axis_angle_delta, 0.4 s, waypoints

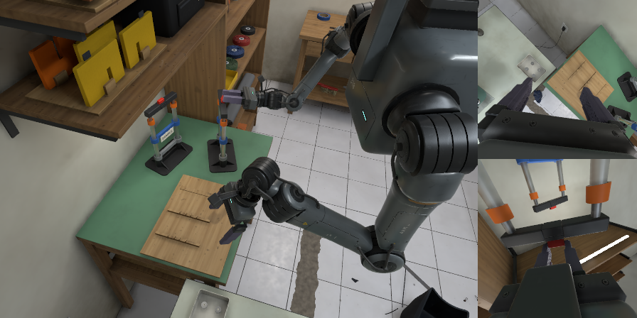R 444 -404 347, 98 17 14, -17 99 1, 29. L 408 201 372, 42 5 -90, 36 -93 12, 94. Base. Camera 370 645 1088, 0 -69 -73, -100 -5 5

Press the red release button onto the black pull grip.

right position: 0.7 0.2 0.2; rotation: -0.18 0.98 0.01 16.4; gripper: 0.0
left position: 0.0 0.0 0.0; rotation: 0.14 -0.94 -0.32 0.6
base: 0.0 0.0 0.0
